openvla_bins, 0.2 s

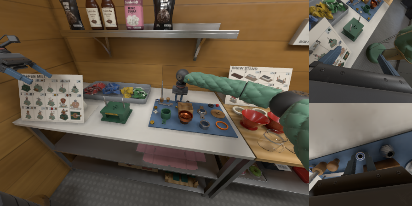R 190 -18 826, -1 82 58, 98 13 -18, 27. L -525 -116 470, 69 57 45, 21 43 -88, 110. Camera 490, 0 -82 -58

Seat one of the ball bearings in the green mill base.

128 124 125 128 128 128 36 128 128 128 128 128 128 255
